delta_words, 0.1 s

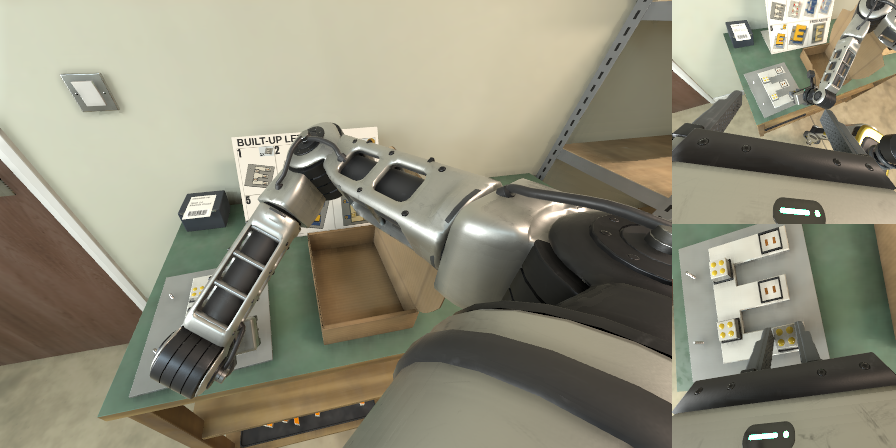R -195 469 235, -15 81 57, 96 0 26, 31. L -360 106 40, 27 64 72, 93 0 -36, 110. Base. Head -44 40. Camera 525, 0 65 76, 100 0 0

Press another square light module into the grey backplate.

R down 2 tipaway 0 close 30 L right 0
